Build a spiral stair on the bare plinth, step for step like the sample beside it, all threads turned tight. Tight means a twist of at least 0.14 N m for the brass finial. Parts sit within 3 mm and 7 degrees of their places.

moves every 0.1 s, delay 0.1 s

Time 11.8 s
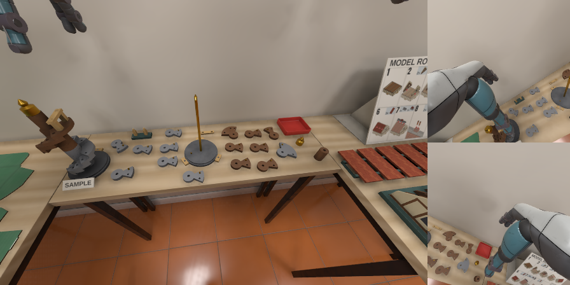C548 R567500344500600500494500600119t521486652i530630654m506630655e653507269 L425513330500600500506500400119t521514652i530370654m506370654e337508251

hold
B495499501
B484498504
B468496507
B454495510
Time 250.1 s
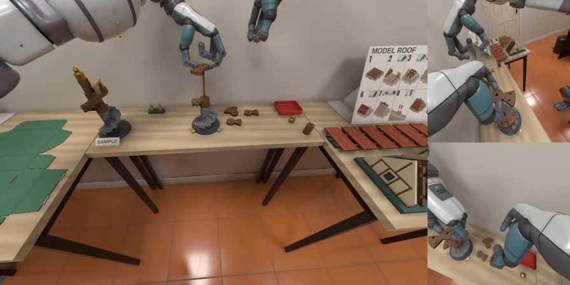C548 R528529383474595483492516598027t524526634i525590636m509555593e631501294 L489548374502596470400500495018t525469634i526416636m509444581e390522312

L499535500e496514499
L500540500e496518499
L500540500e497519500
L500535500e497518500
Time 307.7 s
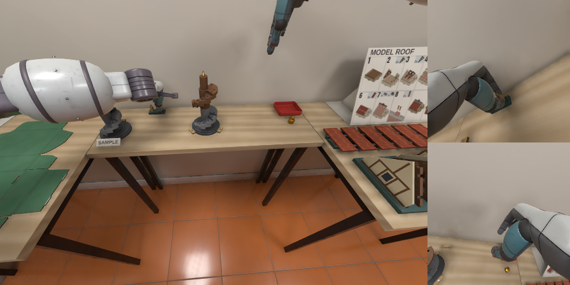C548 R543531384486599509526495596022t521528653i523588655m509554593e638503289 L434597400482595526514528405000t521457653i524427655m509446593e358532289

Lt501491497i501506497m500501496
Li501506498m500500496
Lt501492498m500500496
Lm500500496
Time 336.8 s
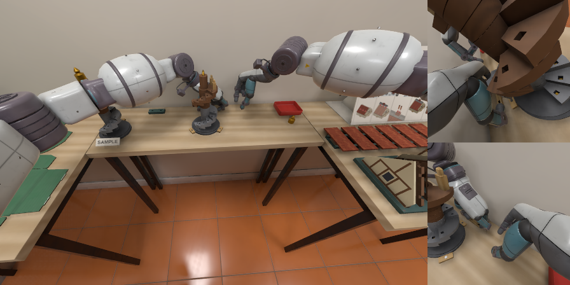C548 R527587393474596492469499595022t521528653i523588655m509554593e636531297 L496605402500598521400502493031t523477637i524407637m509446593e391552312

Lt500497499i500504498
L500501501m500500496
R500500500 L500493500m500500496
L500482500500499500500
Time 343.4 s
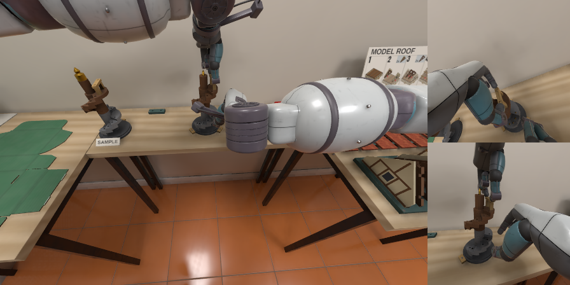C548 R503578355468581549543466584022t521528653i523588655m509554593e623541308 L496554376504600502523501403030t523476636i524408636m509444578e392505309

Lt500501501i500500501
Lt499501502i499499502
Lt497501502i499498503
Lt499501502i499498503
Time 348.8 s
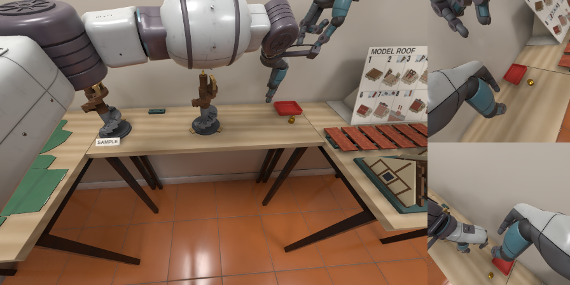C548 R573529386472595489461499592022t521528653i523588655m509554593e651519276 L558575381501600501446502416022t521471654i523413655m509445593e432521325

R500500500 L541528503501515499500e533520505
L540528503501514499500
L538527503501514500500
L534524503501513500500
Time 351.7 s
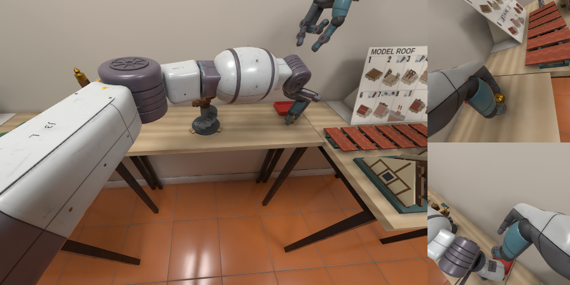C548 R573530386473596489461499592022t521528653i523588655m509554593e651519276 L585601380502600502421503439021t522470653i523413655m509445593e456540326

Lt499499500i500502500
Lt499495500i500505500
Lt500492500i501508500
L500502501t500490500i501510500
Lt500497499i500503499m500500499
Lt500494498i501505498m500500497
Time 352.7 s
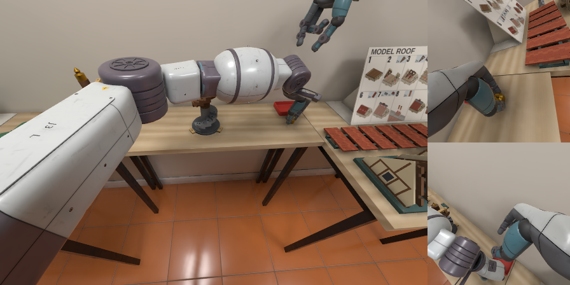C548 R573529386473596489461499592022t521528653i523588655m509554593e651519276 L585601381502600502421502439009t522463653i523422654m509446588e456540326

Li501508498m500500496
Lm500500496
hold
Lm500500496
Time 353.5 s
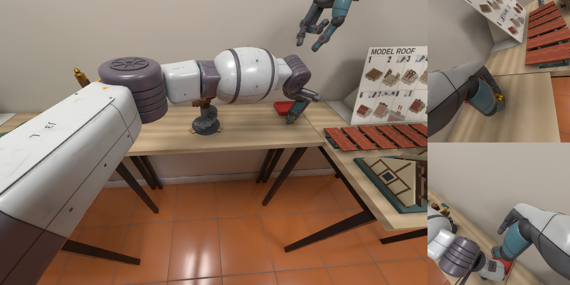C548 R573530386473596489461499592022t521528653i523588655m509554593e651519276 L585601380502600502421502439009t522463653i523422654m509445580e456539326

L489474499501494500500
L478469498500488500500e479475501
L469469498500484500500e475474501
L465474498499482500500e471476499
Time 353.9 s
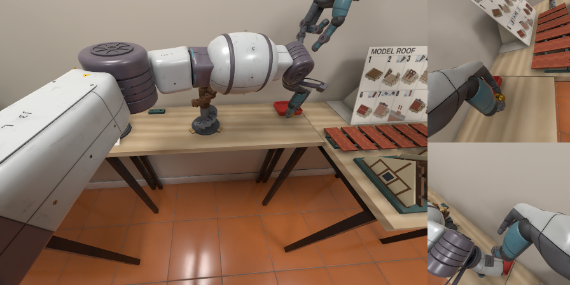C548 R573529386472595489461499592022t521528653i523588655m509554593e651519276 L577589380501600503431503428009t522463653i523421654m509445579e448530326

L464478498499481500500e472478498
L464478498500481500500e476480498
L464479497500481501500e477482497
L464478497500481501500e478481496
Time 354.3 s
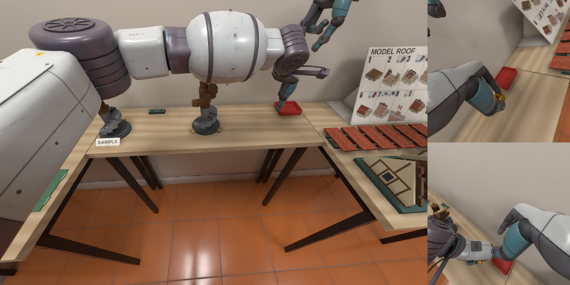C548 R573530386473595489461499592022t521528653i523588655m509554593e651519276 L562580379502600503453504412009t522463653i523421654m509445579e436522325

L464478498499481501500e480478495
L464477498499481501500
L464478498499481501500
L464478498500481501500
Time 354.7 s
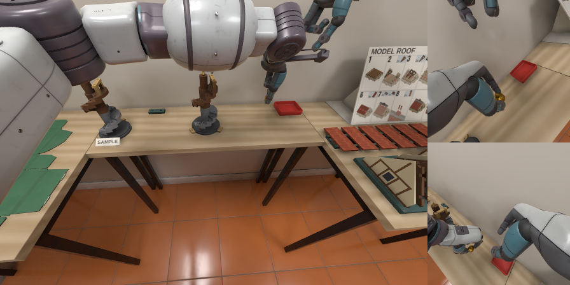C548 R573529386473595489461499592022t521528653i523588655m509554593e651519276 L546570378501600503480504402009t522463653i523421654m509445579e427515323

L464478497500481501500e484481493
L464477498500481501500e486480493
L464477497499481501500e487481493
L464477498499481501500e487483493
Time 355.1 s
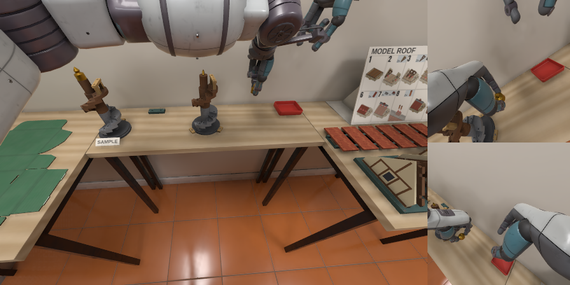C548 R573529386473595489461499592022t521528653i523588655m509554593e651519276 L531561377501600504507504400009t522463653i523421654m509445579e420507320

L464478498499481501500e487485493
L463479498499481501500e489485493
L464478498500481501500e488484492
L464478498500480501500e490484492
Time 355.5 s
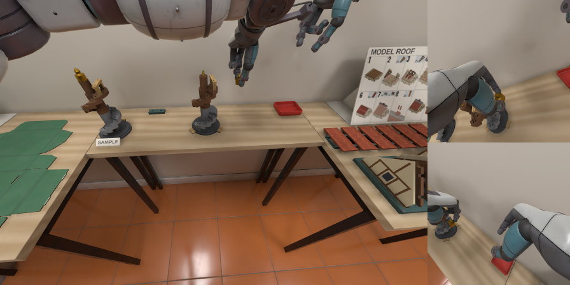C548 R573530386473596489461499592022t521528653i523588655m509554593e651519276 L516552376500600504534504406009t522463653i523421654m509445579e414501317

L464478497499481502500
L464478498499481502500e491485492
L464478498499481501500e491473487
L465479498499482501500e492471486
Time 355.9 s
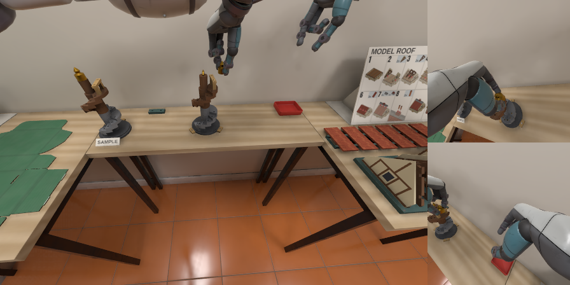C548 R573529386473596489461499592022t521528653i523588655m509554593e651519276 L500542375499600504559504419009t522463653i523421654m509445579e409493313

L470482498499484501500e494481490
L477489499499487501500e495491494
L485498500500492501500e497494496
L491504500500496501500e499492496
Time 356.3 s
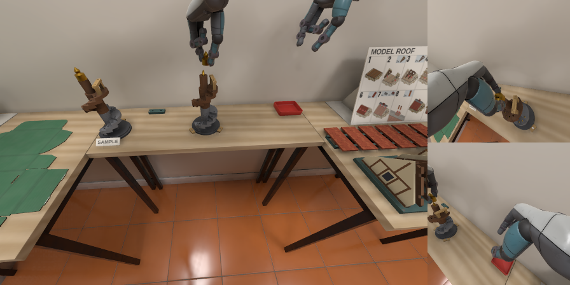C548 R573529386473596489461499592022t521528653i523588655m509554593e651519276 L490537374498600504573504432009t522463653i523421654m509445579e406488310

L497505500499498501500e500491496
L499502500e503491497
Le502494498
L500500500500500500500
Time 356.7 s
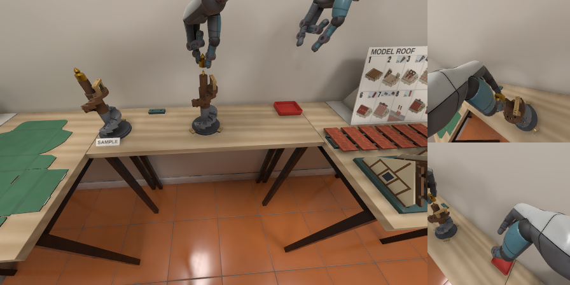C548 R573530386473596489461499592022t521528653i523588655m509554593e651519276 L489539374497600503574504433009t522463653i523421654m509445579e406485308

hold
hold
L500504499
L500507498499500500500
L500509499
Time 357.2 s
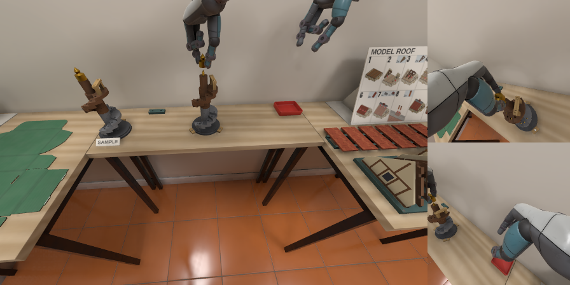C548 R573530386473596489461499592022t521528653i523588655m509554593e651519276 L489540374497600503574504433009t522463653i523421654m509445579e406486309

L500509500
L500509500
L500508500
L500505500
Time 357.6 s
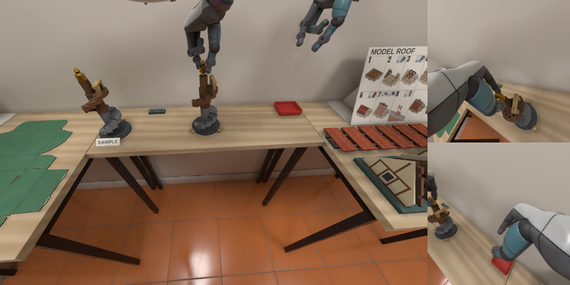C548 R573530386473596489461499592022t521528653i523588655m509554593e651519276 L489544374497600502574504433009t522463653i523421654m509445579e406488309

L500502500
L500501500
hold
hold
L500501501500509500500t501488497i502512497
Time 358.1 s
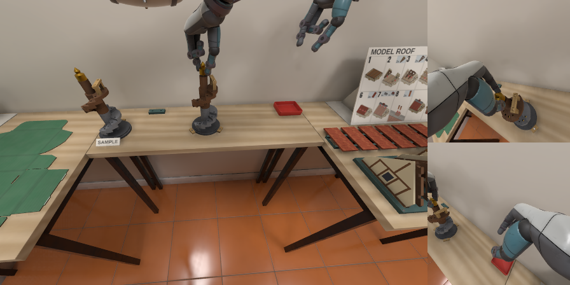C548 R573530386473596489461499592022t521528653i523588655m509554593e651519276 L489545374497600502574503433009t522462653i523421654m509445579e406488310

L499500501500520500500i502513497e480501492
L499500501500533499500t501487496
L500501501500544499500e455512483
L500501501500550499500
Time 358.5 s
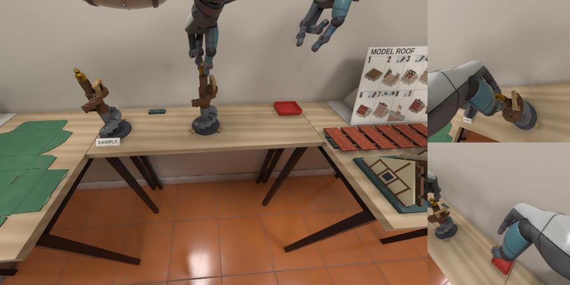C548 R573530386473596489461499592022t521528653i523588655m509554593e651519276 L489545375498600502538503408008t521462653i523422654m509445579e393490305

L500501501500551499500e452524481
L500501501500549499500
L500501501500546498500e466526486
L500500501500543498500
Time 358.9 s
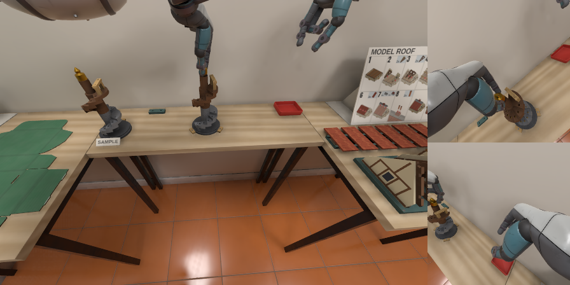C548 R573529386473596489461499592022t521528653i523588655m509554593e652519276 L489545374499600503469502405008t521462652i523422654m509445579e377500299

L501500501500541498500
L501501501500540498500
L501501501499540498500
L502500501499539499500e505525511
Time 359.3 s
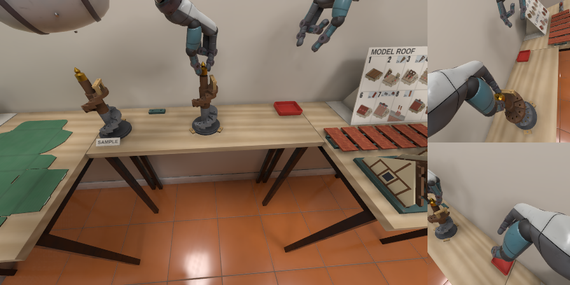C548 R573529386473596489461499592022t521528653i523588655m509554593e652519276 L489545374502600503422503438008t521463653i523422654m509445579e373511299

L502501501499540499500
L502501501499542500500
L502501500499545500500e528522523
L502501500499548500500
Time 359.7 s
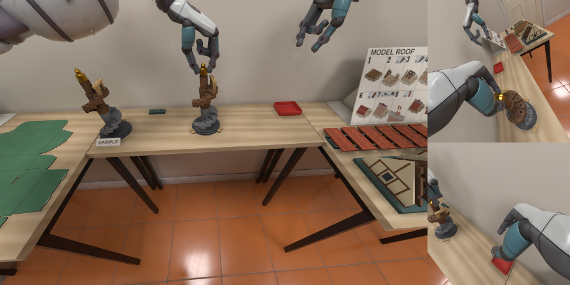C548 R573529386473596489461499592022t521528653i523588655m509554593e652519276 L489544374503600501400503494009t521463653i524423654m509445579e380521306

L502500500499547500500e542510526
L503500500499539500500
L503500499499528501500
L502500499499515501500
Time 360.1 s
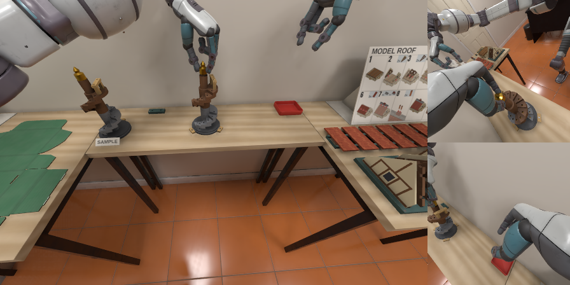C548 R573529386473596489461500592022t521528653i523588655m509554593e651518276 L489544374504600500412503547009t522463653i524423654m509445579e395524315

hold
hold
L501500499500499500500t501487497i502510497
L500500500t501494499i501504499
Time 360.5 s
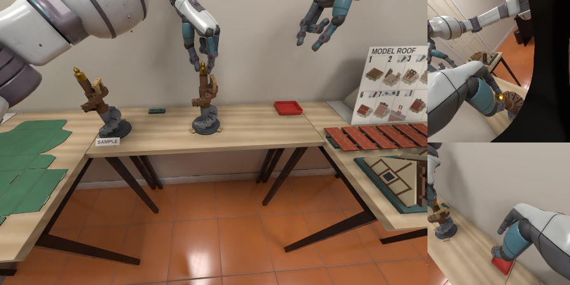C548 R573529386473596489461499592022t521528653i523588655m509554593e651518276 L489544374503600499414503551009t522463653i524423654m509445579e396524315

L500500500500498500500t500501500i499500500
L500500499500497501500i499500500
L500500499500491500500t500501500i500499500e490496495
L500500500500482500500
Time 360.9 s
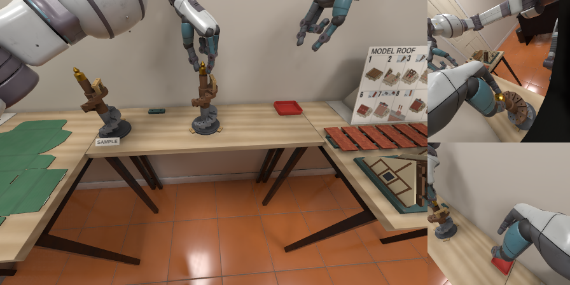C548 R573529386473596489461499592022t521528653i523588655m509554593e651519276 L489544374502600499411503545012t522466653i523422655m509445579e394524314

L500500500500469500500t501501500i500498500
L500500500500459500500t500504500i499494500m500500502e462491477
L499499500500454499500t500505500i499493500m500501507
L500498500501454498500m500502509e464480473
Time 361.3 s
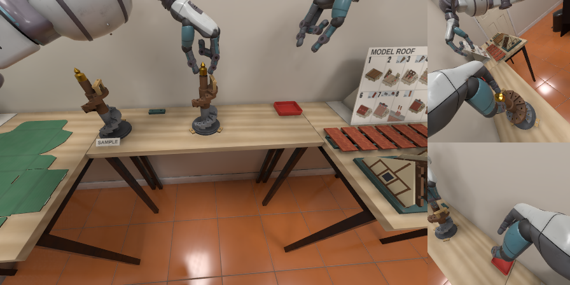C548 R573530386473595489461499592022t521528653i523588655m509554593e651519276 L489545375501600500400501492018t522469653i523416655m509445582e381520307

L500500499502456498500t500501500m500501509
L500500500502459499500m499500507
L500499500501460499500m500500503e490471485
L500500500501460499500m500499502
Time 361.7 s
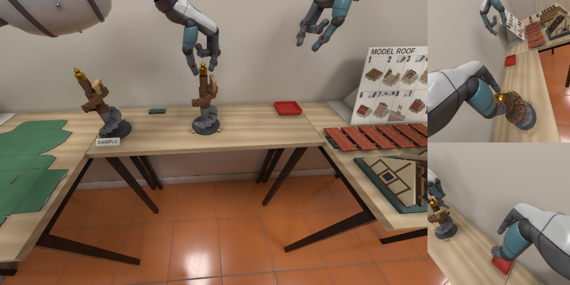C548 R573530386473595489461499592022t521528653i523588655m509554593e651519276 L489545375502600501423502436020t522470653i523414655m509447591e373510299

L500499499501460500500
L500500500501459500500e512488505
L500499501501457501500m500500501
L500501501501454501500
